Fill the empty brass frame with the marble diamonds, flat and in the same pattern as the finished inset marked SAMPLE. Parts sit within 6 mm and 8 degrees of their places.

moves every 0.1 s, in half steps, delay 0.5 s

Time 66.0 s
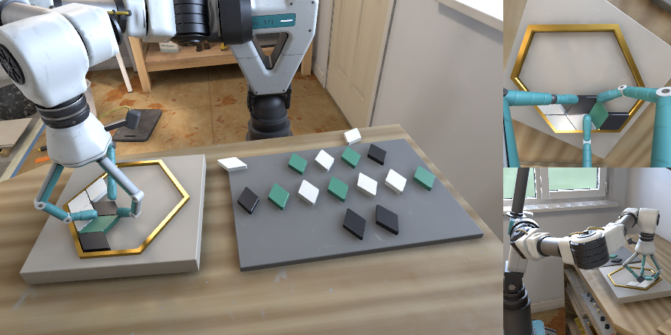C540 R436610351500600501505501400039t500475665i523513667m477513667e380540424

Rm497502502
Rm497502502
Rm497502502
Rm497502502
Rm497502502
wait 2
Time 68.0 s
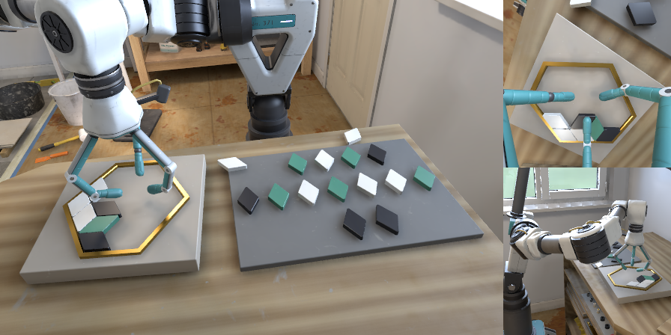C540 R454604364500600500510500401049t500469669i526515669m473516669e384535422

R594524565501492498500
R574528551501494498500
R553526536501494498500
R530518520
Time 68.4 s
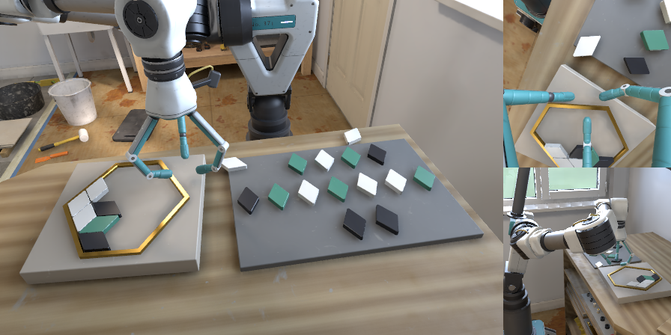C540 R470606374499600500514500401049t500469669i526515669m473516669e391529415

hold
hold
hold
R501498503
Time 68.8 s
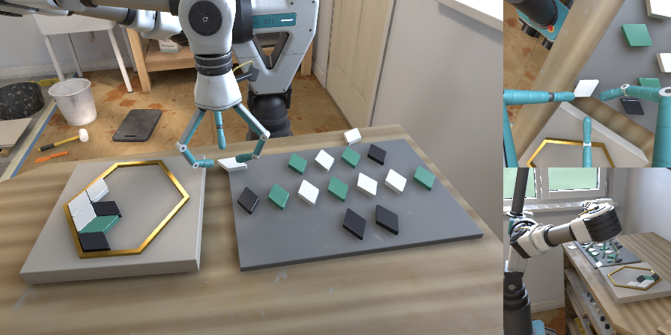C540 R486611385499600500518500402049t500469669i526515669m473516669e399526408

hold
hold
R501498503
hold
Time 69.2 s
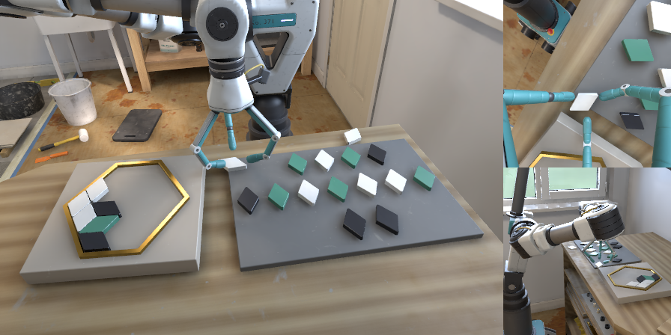C540 R488612386500600500519500402049t500469669i526515669m473516669e400527407

hold
R502508501
R502518501
R502524501500502500500
R502520501
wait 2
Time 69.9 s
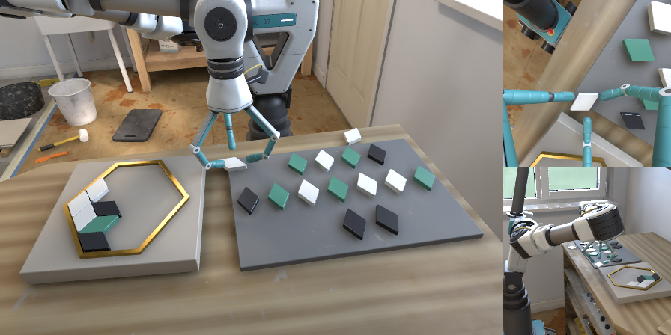C540 R487613386500600500519500402049t500469669i526515669m473516669e400527407

hold
Rt500503499i498499499m503498499
Rt500508499i493496499m508495499
Rt500503500i499499500m502499500
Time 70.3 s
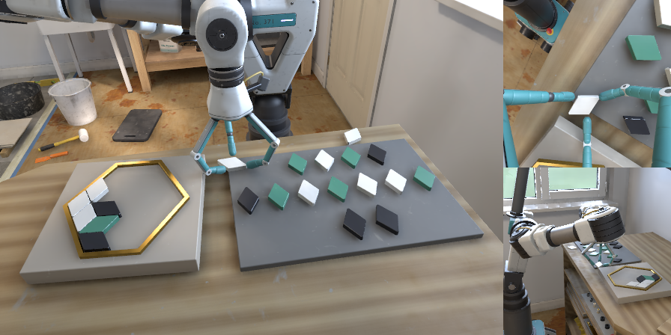C540 R487616386500600500518500402049t500469669i526515669m473516669e400529406

Rt500504498i496497498m505497498
Rt500507495i492495495m508495495
Rt500510494i487493493m513493493
Rt500504498i492496497m507496497
Rt500504499m508496497
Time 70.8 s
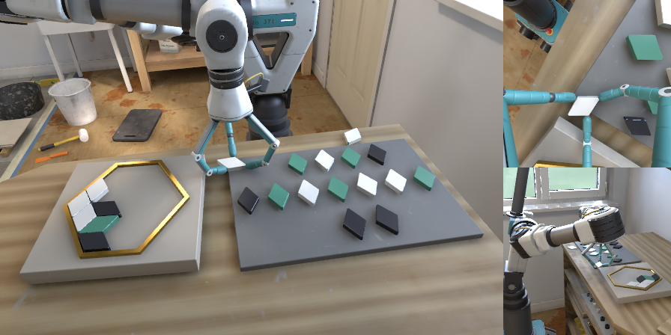C540 R487616386500600500518500402040t500474668i523513668m477513668e400529406

Rt500505498i491495496m509495496
Rm510495496
Rt500506497i490494495m511495495
hold
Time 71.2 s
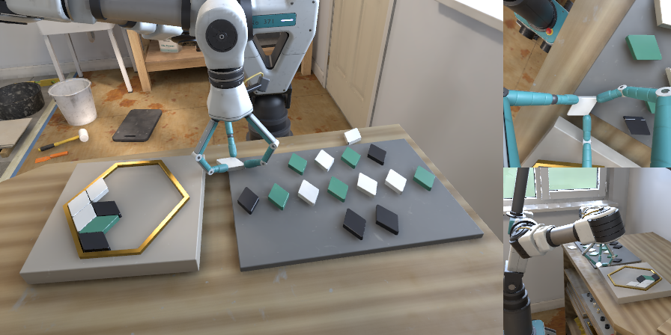C540 R487616386500600500518500402036t500477665i522512667m478512667e400529406

hold
R503490502
R502480501
R498470496497506501500
R490464490497512501500
R477464477500522500500e481492524
R465466463500530500500e476494527
R452472450500536500500
R443478441500540500500
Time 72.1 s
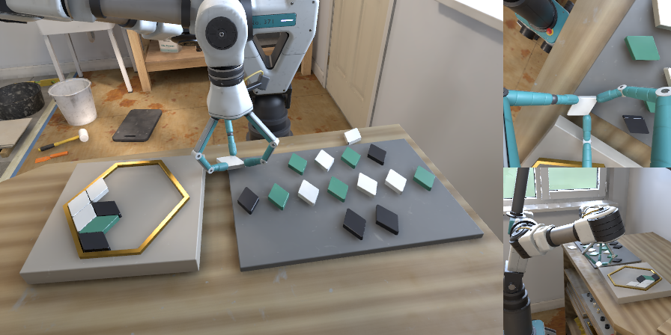C540 R487613386500600500517500401036t500477665i522512667m478512667e399528407

R440486436499544502500
R437492432499546502500
R437494432499544502500
R438496435499544502500
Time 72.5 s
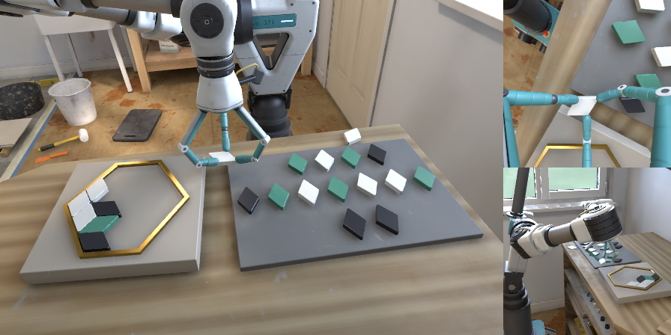C540 R482609380500600500502500400036t500477665i522512667m478512667e396526411

R438498435499544502500
R438500435499546502500e491510506
R436500434499544502500e492510504
R438498435499544502500e496506502
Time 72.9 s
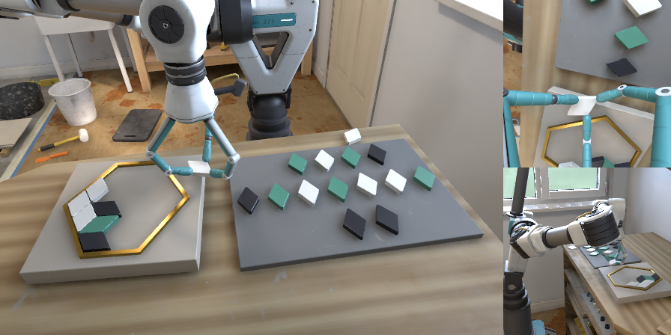C540 R470607367500600500473500404036t500477665i522512667m478512667e392529414

R438496435499544502500
R438494435499546502500
R441492437499544502500
R445490442499544502500
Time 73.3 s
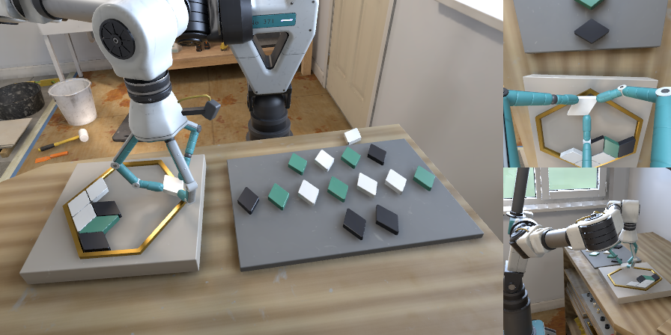C540 R459607355500600500448500414036t500477665i522512667m478512667e390531416

R457490453499538502500
R468490466497534501500
R482492480
hold
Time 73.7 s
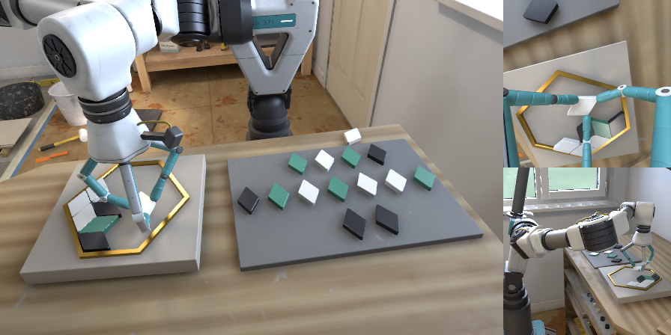C540 R448607344500600501428500431036t500477665i522512667m478512667e390532415

hold
hold
hold
hold
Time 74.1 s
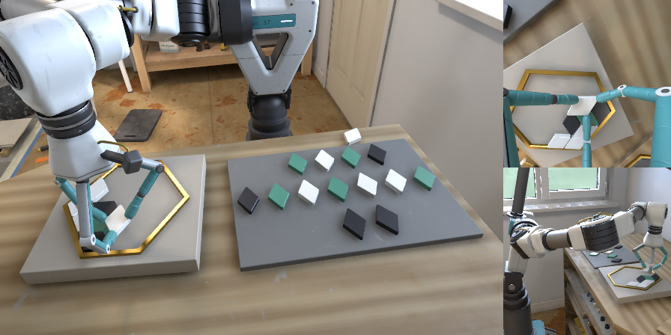C540 R442606338500600500417500445036t500477665i522512667m478512667e390532414

Ri489495495m510494495
R503496502500502500500
hold
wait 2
R502506501501498498500
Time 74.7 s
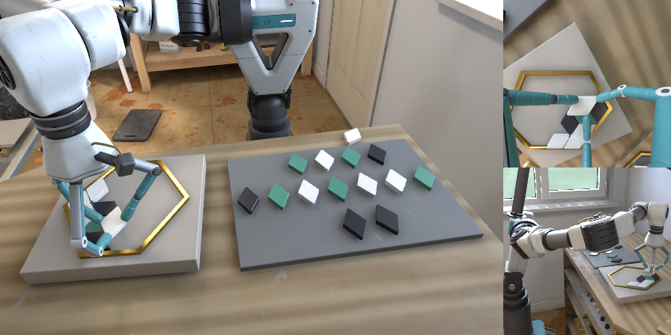C540 R442606338499600500416499445036t500477665i522512667m478512667e390532414

R501514503e499506497
R501520503e499506497
R501516503
R501512503
R499508502t500505498i492496496m508495496
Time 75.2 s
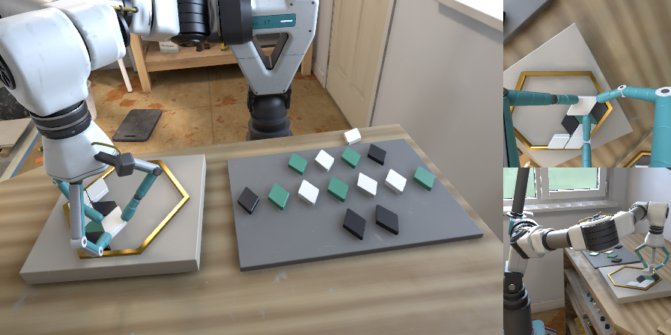C540 R442606338500600500416500446036t500477665i522512667m478512667e390532414

R499506502t500502499i497499499m503498499
Rt500499500i501500500m499500500
Rt500498500i501501500m499501500
Rt500498500i502501500m498501500
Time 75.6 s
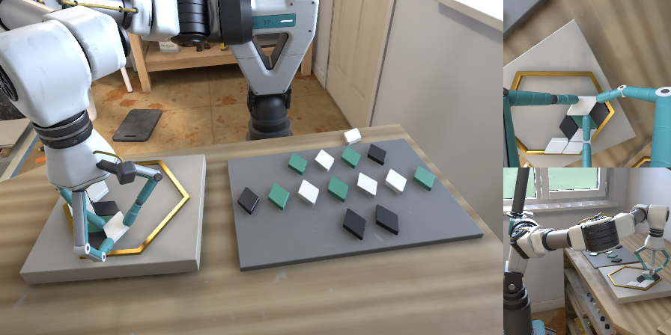C540 R442610338500600501416501445036t500477665i522512667m478512667e390533414

Rt500496501i504503501m496503501
hold
Rm497502501
Rt500499501i502501502m497501502
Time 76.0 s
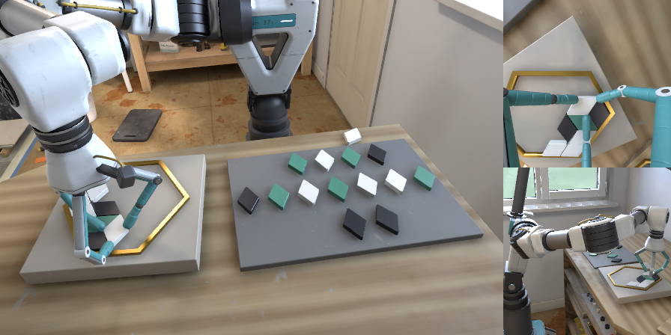C540 R442610338500600500416501445038t500476665i522512667m477512667e390533414

Ri501500501m498501502
Rm498501502
hold
Rm498501502
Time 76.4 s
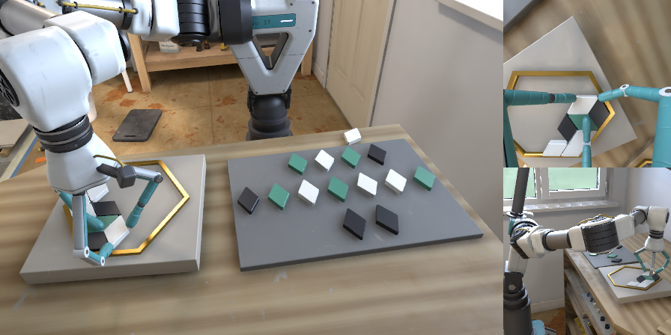C540 R442610338500600500416500445045t500472666i526515668m474514667e390533414

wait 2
R501488503m497502502
R505478503
R524470507
R550468513t500499501m501500500
R586474520m502499499
R613480527500502500500t500498501e543470469
R629488531
R635490533i500501500
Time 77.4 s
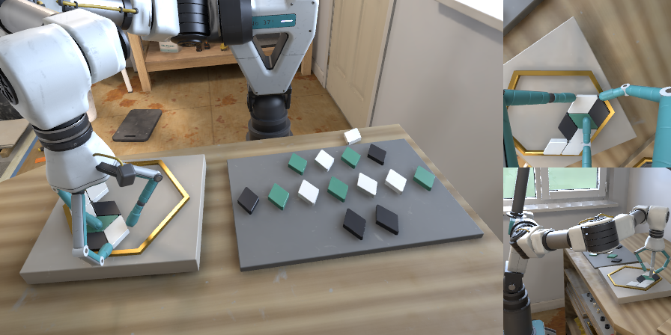C540 R443608338500600501416501445048t500472667i527515668m471516669e390533414

R635494533500502500500
R636498531e570476456
R636498531e577474456
R635500533501504498500e579474460
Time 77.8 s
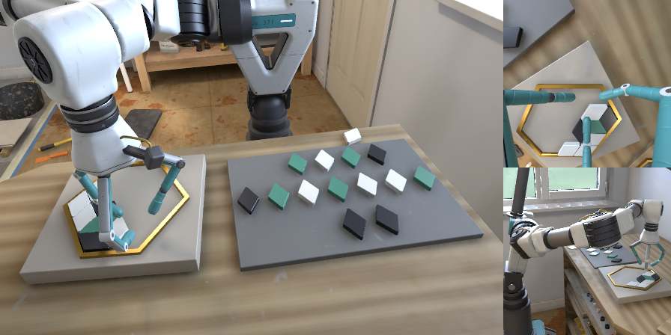C540 R459604342500600500416500446048t500470668i527515668m473515668e397528410

R635500533
R635502533
R636502531498502499500
R635502533498502499500e597488465
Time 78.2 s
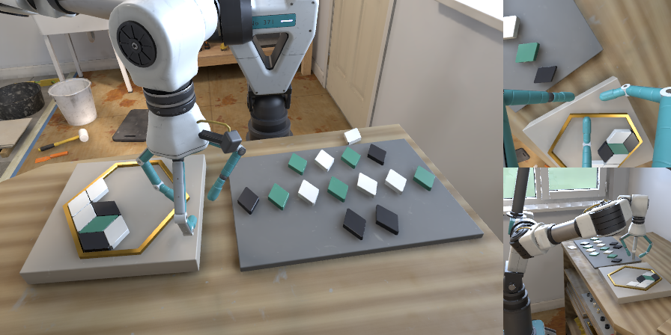C540 R482604347500600500415500447049t500469668i527516668m473515668e409523402

R635502533e600492467
R635504533501502498500e607492472
R634506532
R634508532500504500500
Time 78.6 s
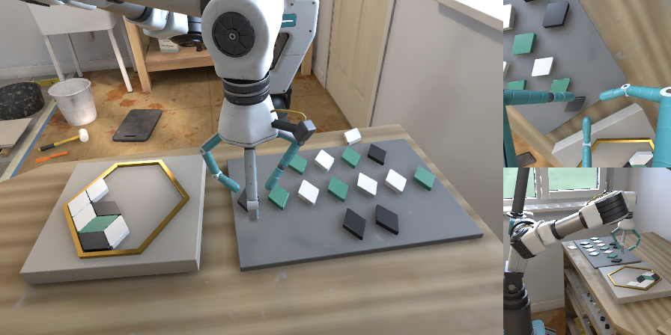C540 R505605352500600501414500448049t500469668i527516668m473515668e425519395

R635508533
R635508533e614510489
R635510533498502499500e618512494
R634512532e619516500
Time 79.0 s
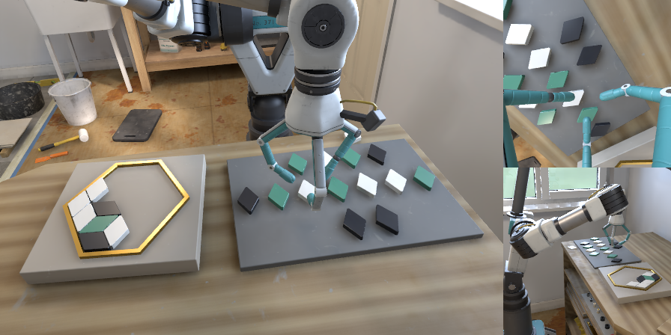C540 R525605357500600501414500449049t500469668i527516668m473515668e444517390

R627516532499502497500e613522502
R616518529499502497500e603526506
R593518523e584526505
R569516516498502499500e564522506
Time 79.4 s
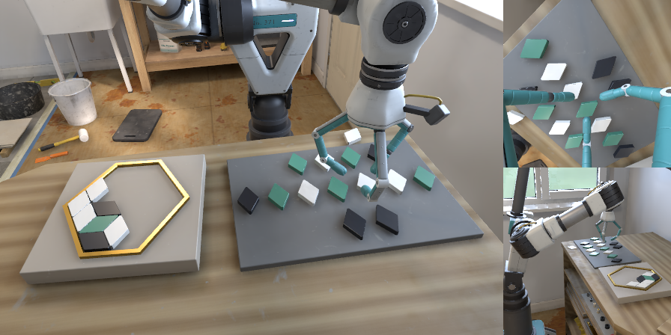C540 R551607363499600501413500451049t500469668i527516668m473515668e465518388

R538510512
R517506507
hold
hold
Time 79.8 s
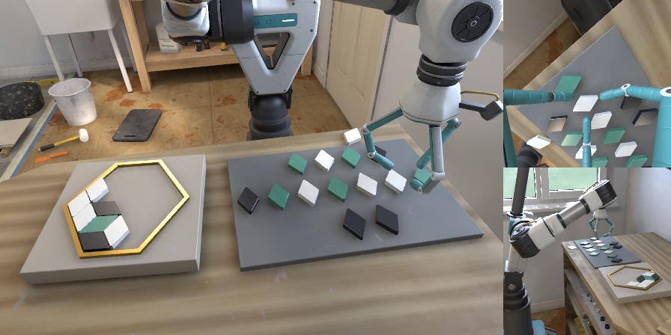C540 R570610367500600501412500452049t500469668i527516668m473515668e484521389

R501498503
hold
hold
hold
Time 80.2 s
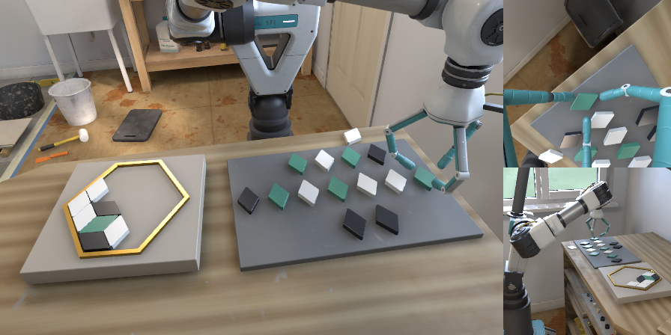C540 R576612369500600500412500452049t500469668i527516668m473515668e488522390

R499500502
R497500501
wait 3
R502508504
R502518504
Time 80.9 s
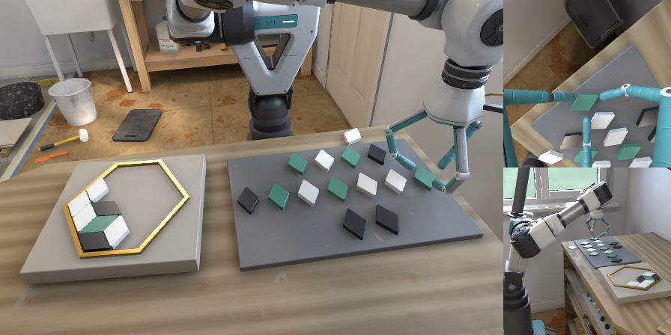C540 R576612369500600500412500452049t500469668i527516668m473515668e488523390

R501522503
R501520503
R502510501499502502500
hold
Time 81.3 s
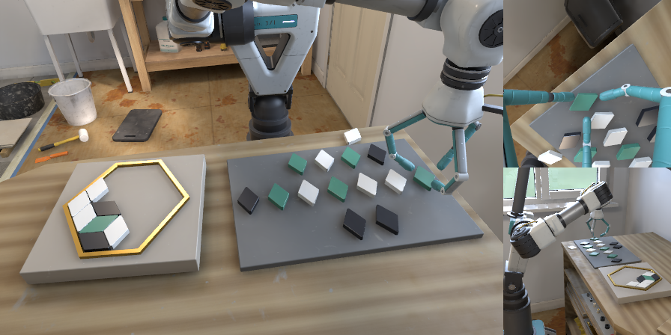C540 R576613369500600500412500452049t500469668i527516668m473515668e488523390

R502500501
R499498502500500500500t500503499i498498499m503499499
R499498502t500508499i493495499m508496499
Rt500504500i498499500m502499500
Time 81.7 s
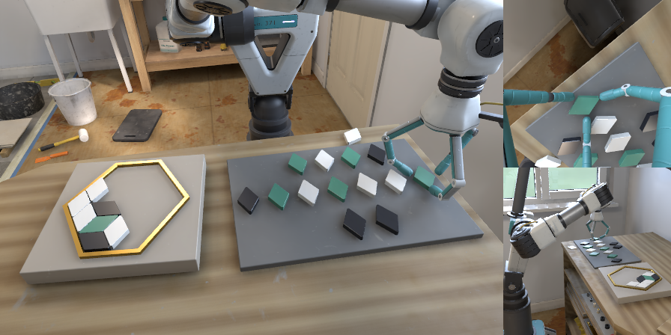C540 R576616369500600500412500453049t500469668i527516668m473515668e488524389

Rt500503498i496498498m504498498
Rt500503498i495497497m505497497
hold
Rt500503500i495497499
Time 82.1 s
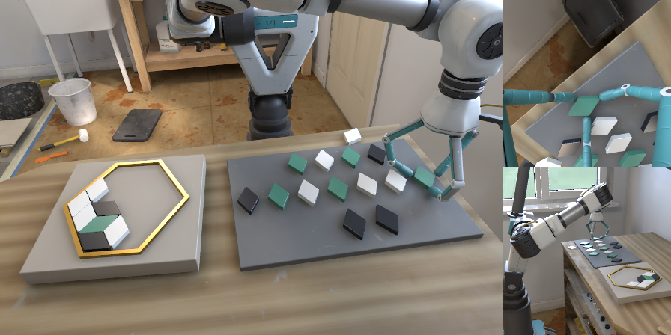C540 R576616369500600500412500453039t500474668i523513668m477513668e488524389

Rm504498499
hold
Rt500502499i495497498m505497498
Rt500503499i494497498m506497498
Rt500503498i493496497
Rt500504498i492496497m507496497
R501496503i491496496m508496496
R502486504
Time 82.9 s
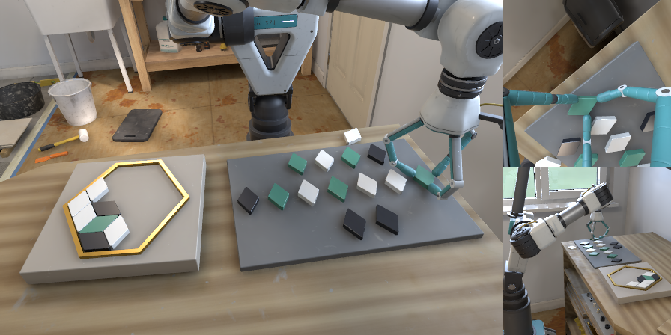C540 R576616369500600500412500453036t500477666i522512667m478512667e488524389

R496478502500502500500t500506498i490495496m510495496
R485470497500506500500t500507497i489494495m511494495
R462470491500510500500
R437474486500514500500e443474497
R410482479500520500500
R389488474500524500500
R375498470500526500500
R369502468502526501500e389488499
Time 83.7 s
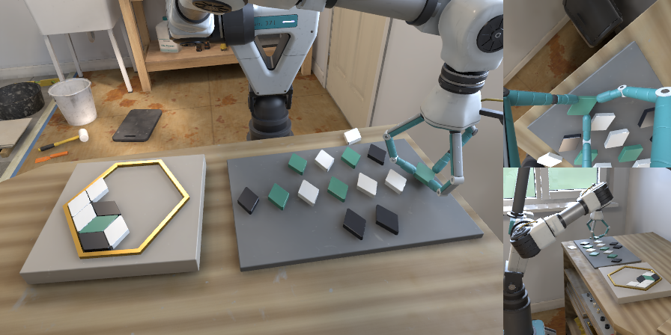C540 R574613369500600500411500455036t500477666i522512667m478512667e485522390

R366502468502528501500e390490504
R368502469502528501500e391492510
R369502468499528502500e393494514
R371500469499526502500e395498518
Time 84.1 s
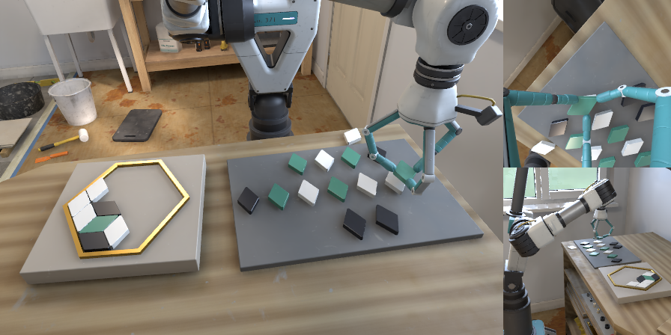C540 R559610365500600500406500465036t500477666i522512667m478512667e469517389

R371498469499526502500e401502519
R369500468501526503500e401506524
R367496467502528501500e403508528
R370492471502528501500e408508531
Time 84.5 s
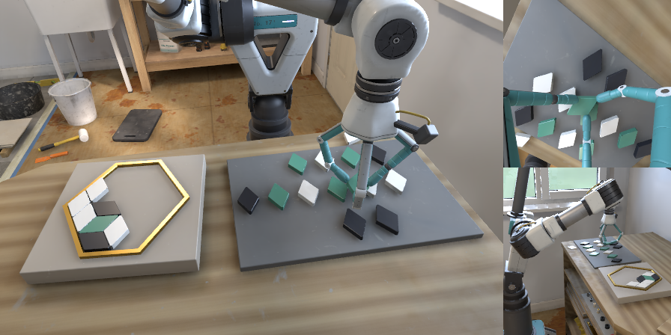C540 R533611357501600501401501483036t500477666i522512667m478512667e450515390

R369488468499528502500
R369488468499526502500
R369486468499526502500
R369486468501526503500e425516538
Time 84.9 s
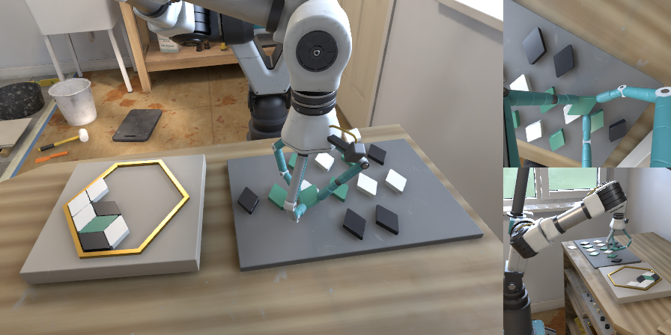C540 R513611352500600500400500497036t500477666i522512667m478512667e432515394

R369484468501528503500e433516537
R371484469501528503500e438516537
R373484468499528502500e443516536
R377486471499526502500e451516532
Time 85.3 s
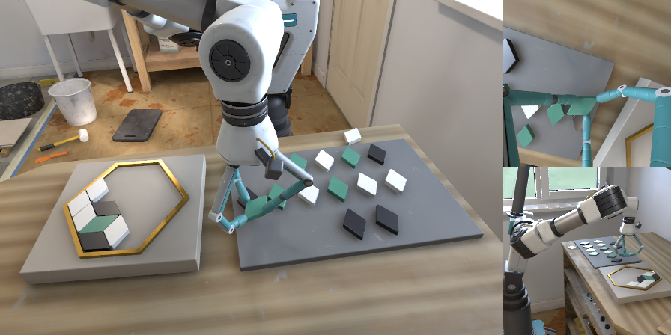C540 R488610345501600500401501515036t500477666i522512667m478512667e416517401

R393488475499524502500
R416488481502522501500
R448490488500518500500
R475494495
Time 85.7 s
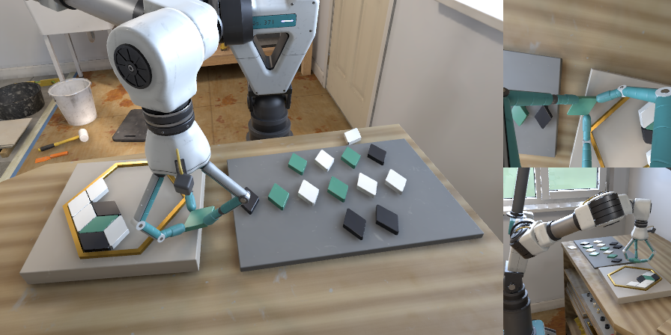C540 R465607339500600500405500531036t500477666i522512667m478512667e405519408

R493496500499504502500
hold
hold
hold
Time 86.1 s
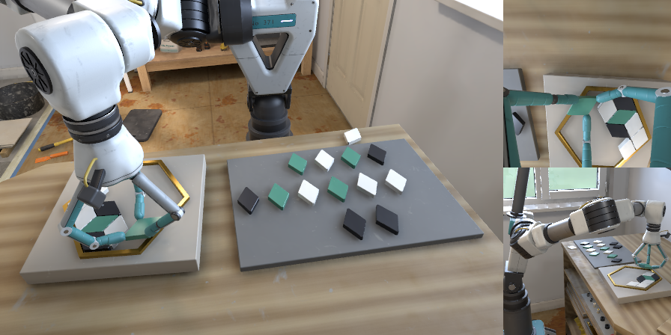C540 R450606335501600501410500543036t500477666i522512667m478512667e399521412

hold
hold
R503496502
hold
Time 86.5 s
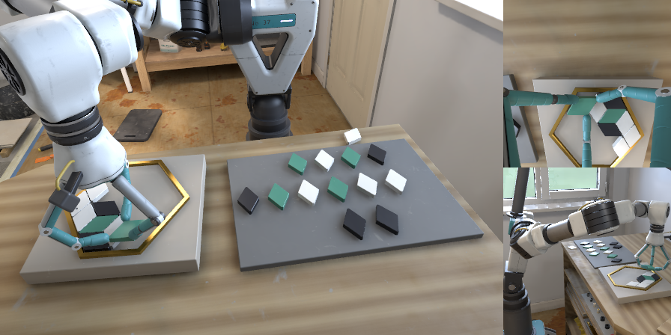C540 R448606335500600500411500545036t500477666i522512667m478512667e398522412

hold
R504502501
R504510501
R504516501
R502516501
R499512502
R498510503t500506497i491495496m509496496
Rt500502499i497498499m503498499
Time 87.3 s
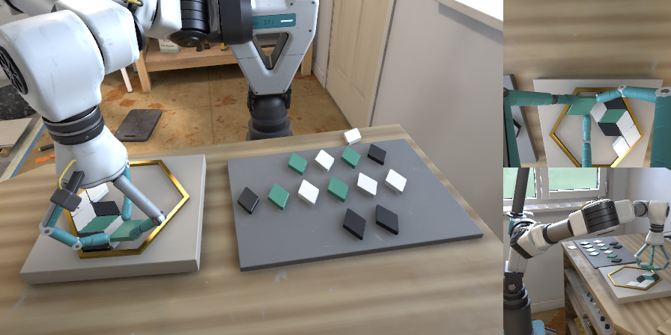C540 R448606335500600500411500545036t500477666i522512667m478512667e398522412

Rt500499500i501500500m499500500
Rt500498500i501501500m499501500
Rt500498500i502501500m498501500
Rt500494502i504503501m496503501
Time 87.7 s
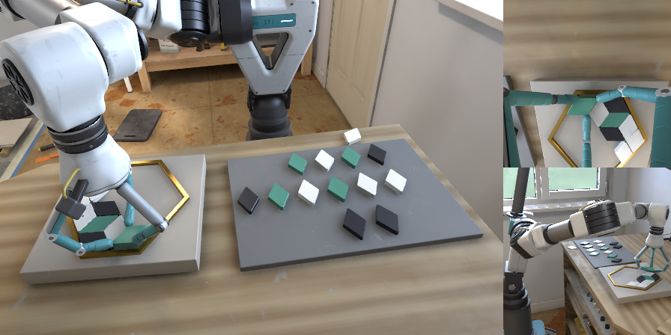C540 R448609335500600500411500545036t500477666i522512667m478512667e398523411

hold
Rt500496502m497502501
Ri501501501m499501501
hold
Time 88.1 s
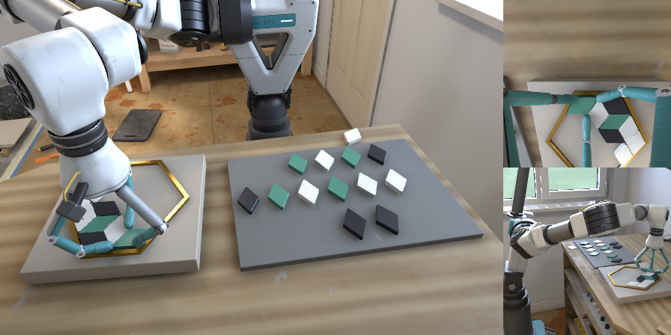C540 R448610335500600500411500545038t500475666i523513667m477513667e398523411

Rt500499500
hold
hold
R502488501
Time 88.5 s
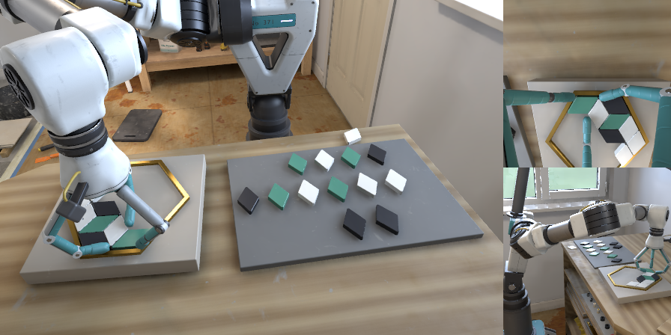C540 R448610335500600500411500545049t500469668i527515669m473515668e398523411

R506476502499498502500
R525468503497490501500
R551468506500480500500e525486485
R585474510500468500500e540482474
R614480511500460500500e558478462
R635488513500456500500
R639494513500454500500
R639500513500454500500
